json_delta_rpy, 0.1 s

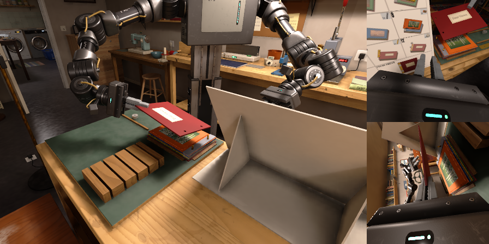R 548 -406 142, 32 92 -22, 3 -25 -97, 3. L 665 -68 135, 20 -86 -48, -98 -14 -15, 15. Base. Camera 1155 -391 413, -86 17 -48, 19 98 0

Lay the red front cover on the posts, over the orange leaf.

{"right": {"position": {"x": -4.7, "y": 5.9, "z": -9.6}, "rotation": {"roll": 2.0, "pitch": 1.8, "yaw": -0.4}, "grip": 0.00}}
